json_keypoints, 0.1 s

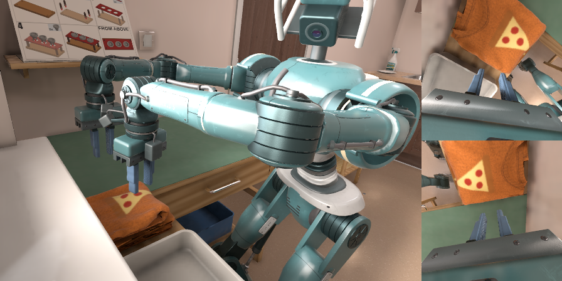R 553 -151 190, 3 1 -100, 95 31 3, 24. L 488 11 174, 4 -3 -100, -83 -56 -1, 34. Base. Camera 585 549 516, -40 -83 -39, -91 41 7
{"right": {"points": [550.0, -152.4, 309.5, 532.6, -157.9, 188.8, 574.4, -144.3, 190.2]}, "left": {"points": [483.8, 14.3, 294.2, 465.7, -4.2, 174.0, 510.4, 25.8, 174.7]}, "base": [0.0, 0.0, 0.000]}

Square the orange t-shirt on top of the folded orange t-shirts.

{"right": {"points": [549.9, -152.3, 309.2, 532.5, -157.8, 188.6, 574.4, -144.1, 189.9]}, "left": {"points": [477.6, 17.4, 287.0, 462.6, -7.7, 167.6, 502.7, 28.3, 167.1]}, "base": [0.1, 0.0, 0.000]}
